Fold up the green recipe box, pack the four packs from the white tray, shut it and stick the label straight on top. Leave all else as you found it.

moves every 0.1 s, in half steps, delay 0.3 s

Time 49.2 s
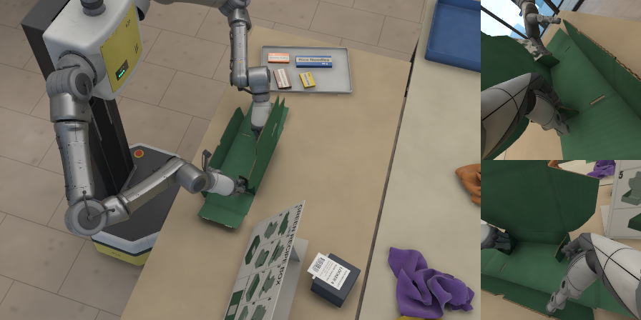C557 R498909508502569572587534464104t509490633i524612635m506612635r489613631e397860438 L530920556528596494520500598000t517465620i521450619m507451566r489453560e501852665

R533502515509516499500i502505498 Lt502474491
R528502511508514501500 L498530506t502474491
R521500506506510500500i501506498 Lt502474491
R514498503503506499500e509504505 Lt502474491
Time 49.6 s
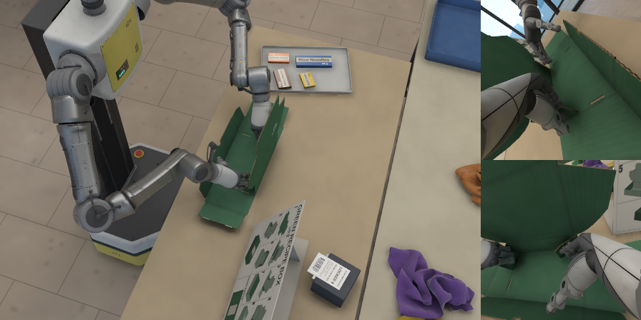C557 R505909514514565575581535453104t509490633i526610636m506612635r489613631e399870446 L530920556528596494520500598000t517465620i521450619m507451566r489453560e501852665

R506500502i500506497e504500500 Lt502474491
Re502500501 Lt502474491
Lt502474491
Ri499505498 Lt502474491
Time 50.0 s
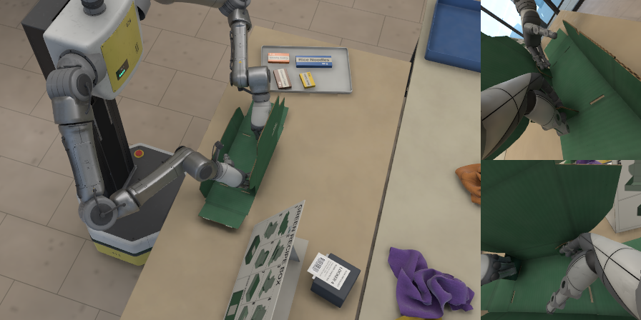C557 R508909516519562576578537450104t509490633i526612635m506612635r489613631e400871448 L530920556528596494520500598000t517465620i521450619m507451566r489453560e501852665

Lt502474491
R498494499498498499500 Lt502474491
R487474495493494495500i500506497 Lt502474491
R473450487487490489500 Lt502474491
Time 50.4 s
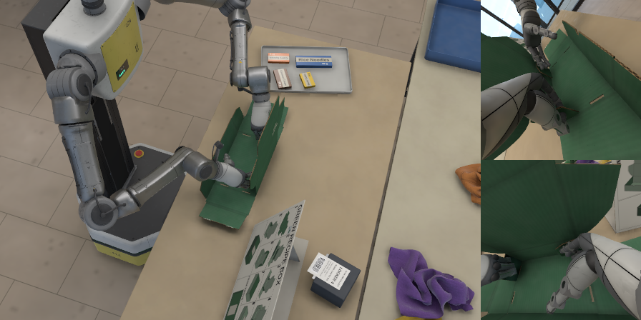C557 R508909516519562576578537450104t509490633i525612635m506612635r489613631e400871448 L530920556528596494520500598000t517465620i521450619m507451566r489453560e501852665

R460434480486496480500i501506497 L498530506t502474491
R451432477487504473500i501505498 Lt502474491
R441452469488510470500i500501500 Lt502474491
R436476460491514469500i500499500 Lt502474491
